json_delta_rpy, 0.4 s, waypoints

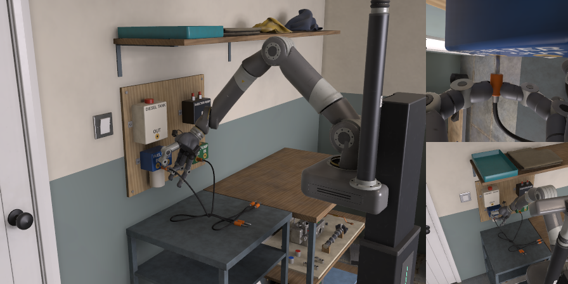R 703 257 1045, 27 70 -66, 8 -70 -71, 7, tips 0 -17 157, 30 95 176, 0 13 160, -30 94 176. Camera -529 1396 1600, 63 -73 -26, -76 -65 -1

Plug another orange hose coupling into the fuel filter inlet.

{"arm": {"position": {"x": 11.3, "y": 1.7, "z": -0.3}, "rotation": {"roll": -0.1, "pitch": -0.7, "yaw": -0.3}, "grip": 0.00, "thumb": {"thumb_x": 0.0, "thumb_y": 17.4, "thumb_z": -11.2}, "index": {"index_x": 0.0, "index_y": -1.6, "index_z": 0.6}, "middle": {"middle_x": 0.0, "middle_y": -30.0, "middle_z": -20.0}, "ring": {"ring_x": 0.0, "ring_y": -0.1, "ring_z": 0.1}}}
